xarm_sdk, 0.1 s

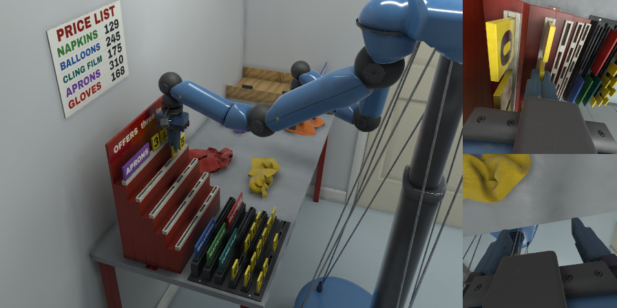R 371 -342 212, 0 0 -100, 0 -100 0, 94. L 681 141 304, 0 0 -100, -100 0 0, 5. Base. Camera 66 1286 1097, 28 -79 -54, -94 -34 1
right.set_servo_cartesian([370.9, -342.0, 212.0, -180.0, -0.1, 0.0])
right.set_gripper_position(850)
left.set_servo_cartesian([681.1, 141.4, 304.0, -179.8, 0.1, -89.9])
left.set_gripper_position(44)
base.move(0.0, 0.0, 0.0)

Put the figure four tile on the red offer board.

left.set_servo_cartesian([681.2, 141.2, 303.4, -179.8, 0.1, -89.9])
left.set_gripper_position(161)
